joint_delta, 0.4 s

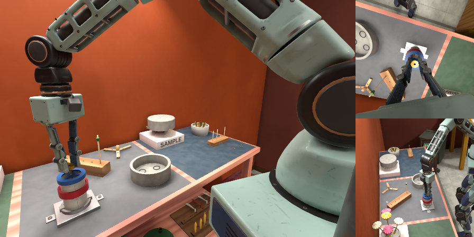R joints -35 42 25 85 -19 57 -167, 383 437 152, -1 0 -100, -77 63 1, 23. Torso joints 417. Base. Camera -116 304 389, 91 -33 -26, -34 -94 1

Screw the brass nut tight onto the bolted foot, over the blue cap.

R511511515505482491512491 B500500500
